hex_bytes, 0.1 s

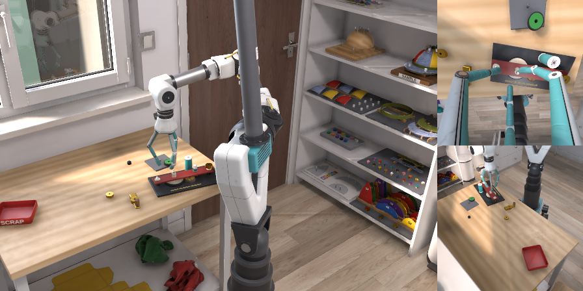R -191 971 1604, -1 100 0, 100 1 4, 49, tips 0 -31 200, 27 15 200, -27 15 200. Base. Camera 1854, 0 49 87, 100 -1 0

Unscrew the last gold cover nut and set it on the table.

8728887E87FF802AA3B84800800800800800800800800800800800800
